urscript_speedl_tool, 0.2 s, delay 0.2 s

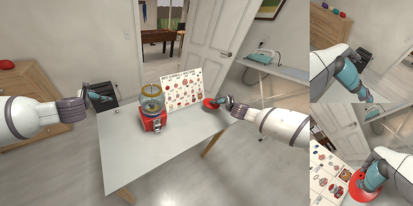R 471 536 638, -49 57 66, 81 1 59, 12, tips 22 36 152, 23 80 154, 9 56 78. L -327 379 494, 35 57 74, 90 0 -43, 119, tips 22 14 152, 30 -130 153, 5 -131 154. Base. Head 0 41. Camera 1378, 0 66 75, 100 0 0

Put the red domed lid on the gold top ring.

speedl(in_tool([0.164, -0.156, -0.034, 0.29, 0.00, -0.20]), a=5) # right
rq_move(255) # right
set_thumb([0.000, 0.000, 0.000]) # right
set_index([0.000, 0.000, 0.000]) # right
set_middle([0.000, 0.000, 0.000]) # right
speedl(in_tool([0.000, 0.000, 0.000, 0.00, 0.00, 0.00]), a=5) # left
rq_move(0) # left
set_thumb([0.000, 0.000, 0.000]) # left
set_index([0.000, 0.000, 0.000]) # left
set_middle([0.000, 0.000, 0.000]) # left
set_base([0.000, 0.000, 0.00])
set_head([0.00, 0.00])
